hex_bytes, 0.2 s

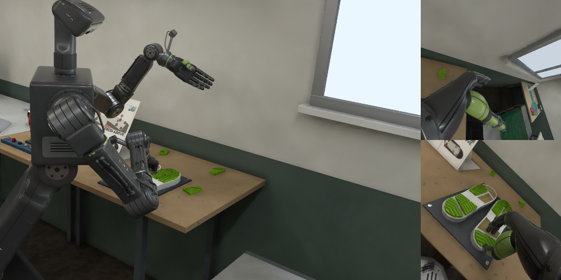R -201 683 1585, -6 100 3, 32 -1 95, 30, tips 15 24 125, 23 68 125, 7 70 125, -10 40 66, -21 39 59. L -5 281 1718, 65 16 -74, -63 -43 -65, 96, tips 15 12 123, 21 -106 124, 4 -106 125, -13 -107 122, -28 -104 102. Base. Camera 1545, 3 30 95, 100 -9 0

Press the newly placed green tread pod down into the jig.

8097F980F806778800C6980081B8008007E08008007E6800800800800800800800800800800800800800000800800800800800800800800800800800800800800800800800800
